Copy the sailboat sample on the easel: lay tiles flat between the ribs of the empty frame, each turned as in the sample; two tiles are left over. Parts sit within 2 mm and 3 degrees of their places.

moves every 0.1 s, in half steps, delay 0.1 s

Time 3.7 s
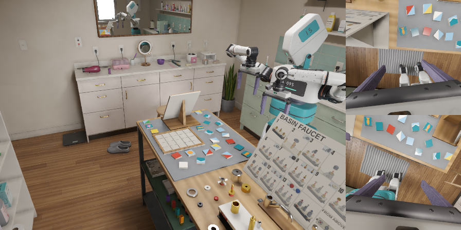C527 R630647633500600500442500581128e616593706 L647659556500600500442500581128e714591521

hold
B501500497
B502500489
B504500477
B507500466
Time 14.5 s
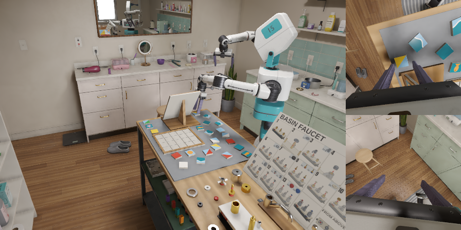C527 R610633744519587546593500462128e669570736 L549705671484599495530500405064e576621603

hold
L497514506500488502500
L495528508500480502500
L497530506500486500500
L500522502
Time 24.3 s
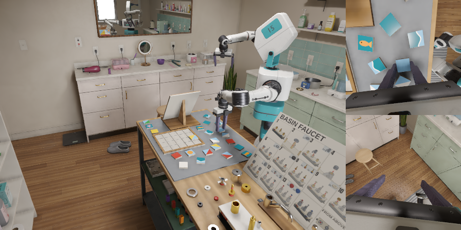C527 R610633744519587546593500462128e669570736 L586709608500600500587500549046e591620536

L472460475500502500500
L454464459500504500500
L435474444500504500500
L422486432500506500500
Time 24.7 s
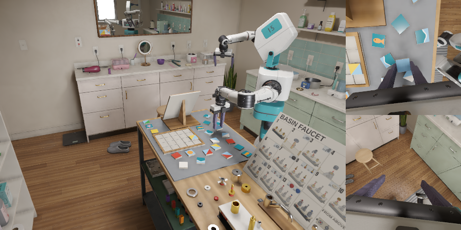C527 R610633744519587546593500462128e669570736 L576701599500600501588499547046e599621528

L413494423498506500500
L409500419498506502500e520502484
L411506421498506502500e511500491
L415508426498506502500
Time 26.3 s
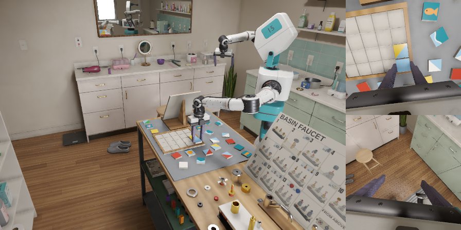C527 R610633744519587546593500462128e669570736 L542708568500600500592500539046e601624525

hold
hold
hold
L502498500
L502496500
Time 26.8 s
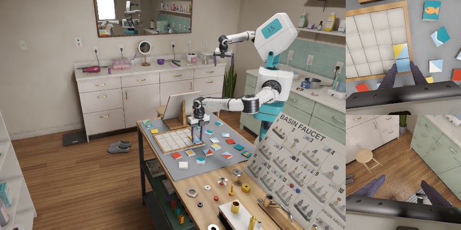C527 R610633744519587546593500462128e669570736 L542709568500600500592500539046e601625525

hold
hold
L500502500
L500504500
L500504500
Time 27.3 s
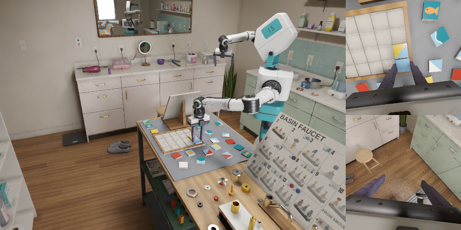C527 R610633744519587546593500462128e669570736 L542709568500600500592500539046e601625525

hold
hold
L500502500500500500510
L500502500500500500509
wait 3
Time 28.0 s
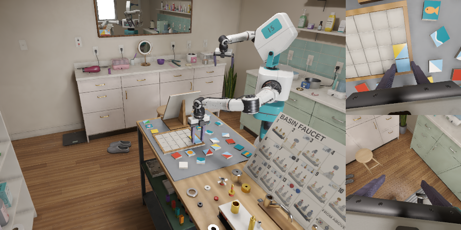C527 R610633744519587546593500462128e669570736 L542709568500600500592500539055e601625525

hold
L504492500
L508476503500496500500
L521468510498486500509
L542468520496476498500
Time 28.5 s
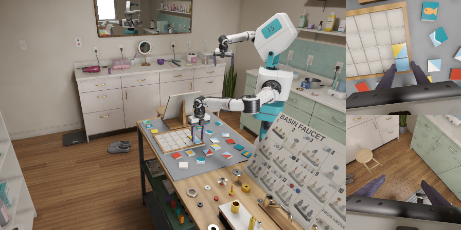C527 R610633744519587546593500462128e669570736 L544706569500600500591500542055e603625524

L562474528494464495500
L581484534493452493500e509494495
L595490541493446493500e509496493
L602496544493442491500e504498496
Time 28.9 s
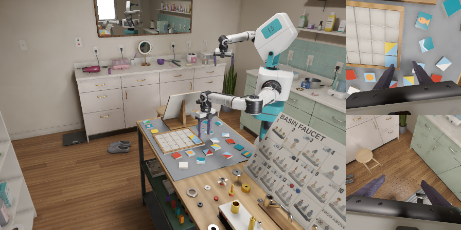C527 R610633744519587546593500462128e669570736 L559701576503600496574500567064e605624522

L604502544495440489500e502498498
L602506544497440490500
L595510541497446490500
L579514536497456490500
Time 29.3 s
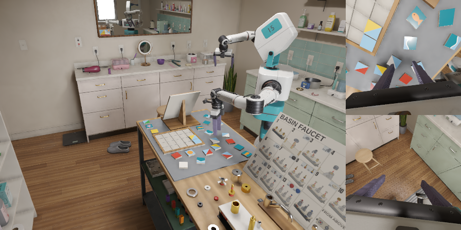C527 R610633744519587546593500462128e669570736 L584702586512599495533501594064e605624522

L560516528499466492500
L540514518501476494500
L523510508502488496500
L510504505502496498500
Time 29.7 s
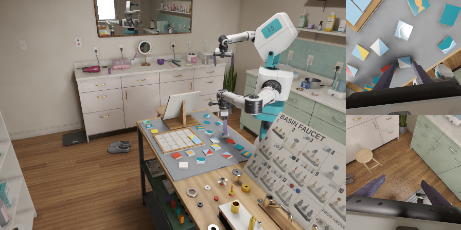C527 R610633744519587546593500462128e669570736 L593704591517599497515501599064e605625522

hold
hold
hold
L498516500
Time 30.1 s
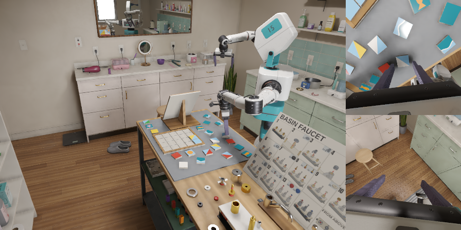C527 R610633744519587546593500462128e669570736 L593704591517599498514500599064e605625522

L498530500
L498528500
L498520500500500500500
L500510502
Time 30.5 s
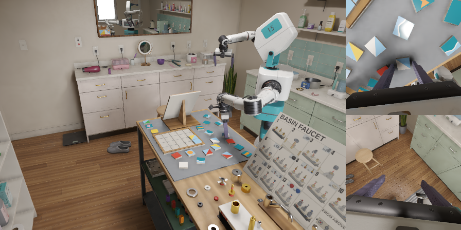C527 R610633744519587546593500462128e669570736 L593710591517598498514500599064e603626523

hold
hold
L500500500500500500475
hold
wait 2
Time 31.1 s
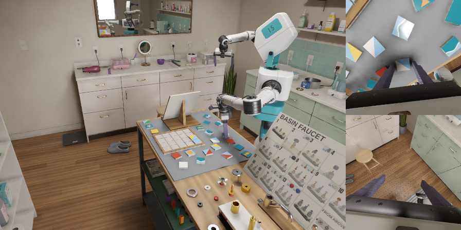C527 R610633744519587546593500462128e669570736 L593711591517598498514500599058e603626523

hold
hold
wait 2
L494482499500502500490
L484464498500508500500
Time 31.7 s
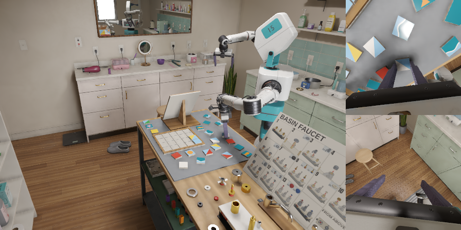C527 R610633744519587546593500462128e669570736 L593710591518598497515500599046e603625523

L462460500500518500500
L438466500498530500500
L412476500498542500500
L394484500500552500500
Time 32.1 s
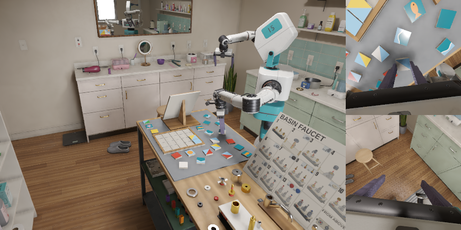C527 R610633744519587546593500462128e669570736 L582702591517598494532500595046e598622528

L383492501500558500500
L375500500500560502500
L377506500500560504500
L383510501502556504500e462494557
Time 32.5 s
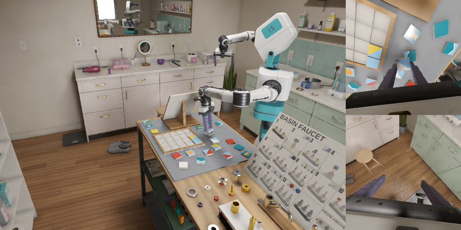C527 R610633744519587546593500462128e669570736 L556701591514598488570499572046e588620541

L400516500502548504500
L416520500500540504500
L440520498500530504500
L464518501500518502500
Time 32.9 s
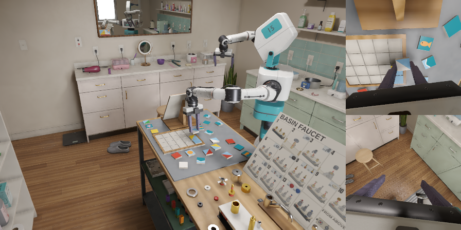C527 R610633744519587546593500462128e669570736 L536704591509598484590499544046e582621551

L482512498500508502500
L494504499
hold
hold
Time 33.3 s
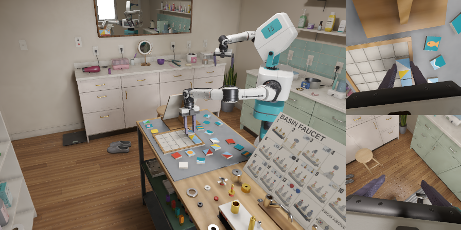C527 R610633744519587546593500462128e669570736 L532706591507598484592500539046e581622552

L502504500
L502510500
L502512500
L500512500
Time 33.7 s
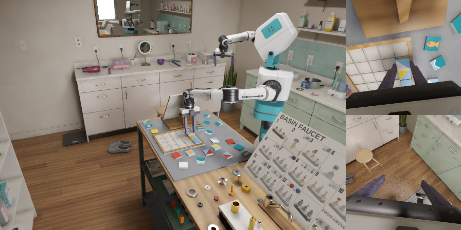C527 R610633744519587546593500462128e669570736 L533708591507598484592500539046e581623552

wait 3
L500502500500500500510
L500502500500500500509
hold
hold
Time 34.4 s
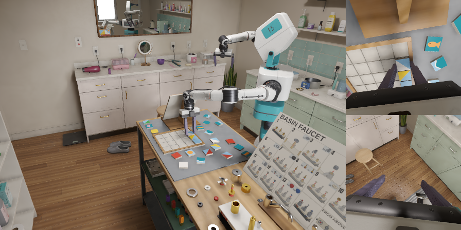C527 R610633744519587546593500462128e669570736 L533709591507599484592500539046e581623552

hold
hold
L504494500
L510480503500496502500
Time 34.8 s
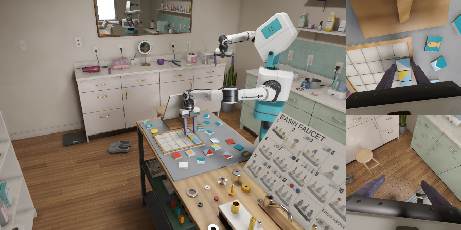C527 R610633744519587546593500462128e669570736 L533709591507599484592500539055e581623552

L526468506504488502509
L549468513508480503500e522484462
L573474519510470505500e531482451
L592484523511460507500
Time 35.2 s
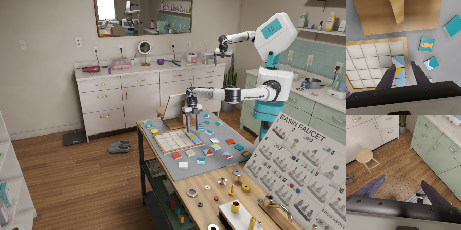C527 R610633744519587546593500462128e669570736 L541702593506599489587500549055e586619544

L596496523511458507500
L586508522511464507500
L567516516510472505500
L545520510506482503500
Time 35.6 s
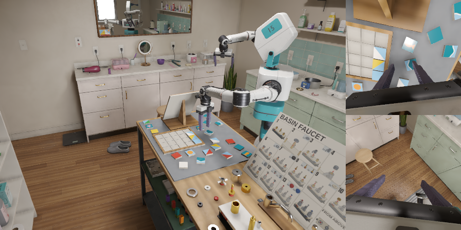C527 R610633744519587546593500462128e669570736 L560702598501600498569501572064e594621533

L526516504502490500500
hold
hold
hold
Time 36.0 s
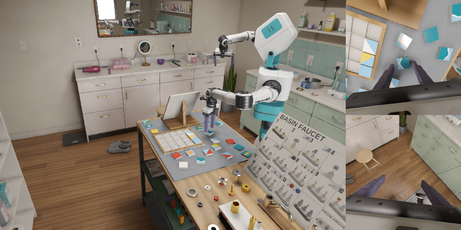C527 R610633744519587546593500462128e669570736 L565705599500600500564500577064e594622532

L502516500
L504530500
L502528500502500500500
L500520500
